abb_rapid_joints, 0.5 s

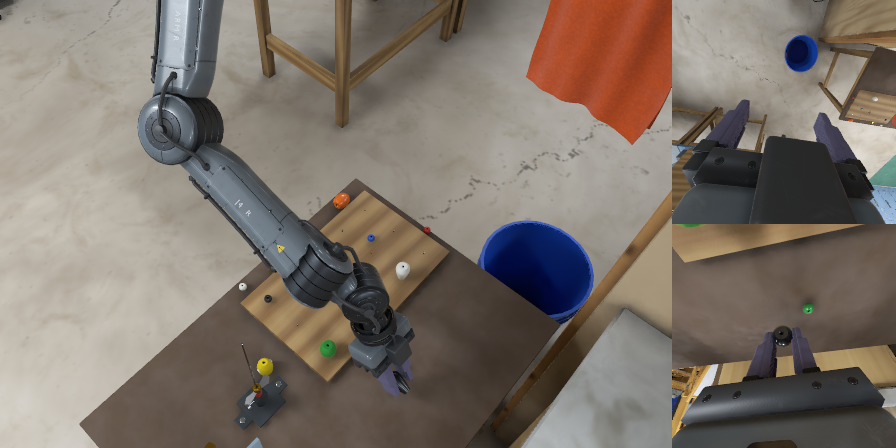R joints 17 39 -24 69 -37 -35 57, 554 -420 49, 44 -2 -90, -2 100 -3, 25. L joints 139 -9 129 78 74 52 -149, 541 374 592, 0 0 -100, 0 -100 0, 94. Torso joints 646. Base. Camera 710 -742 1040, -37 40 -84, 74 68 0
T_ROB_R: MoveAbsJ [16.6,39.5,-24.4,69.1,-36.8,-35.3,57.0], vmax, fine, tool0;
T_ROB_R: g_MoveTo 24.8;
T_ROB_L: MoveAbsJ [138.6,-9.4,129.4,78.1,74.4,52.3,-148.7], vmax, fine, tool0;
T_ROB_L: g_MoveTo 94.0;
Set_torso [646.5];
Set_base [0.0,0.0,0.0];

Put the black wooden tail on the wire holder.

T_ROB_R: MoveAbsJ [29.0,47.1,-30.3,66.5,-68.0,-31.4,39.6], vmax, fine, tool0;
T_ROB_R: g_MoveTo 18.9;
Set_base [0.0,0.2,0.0];
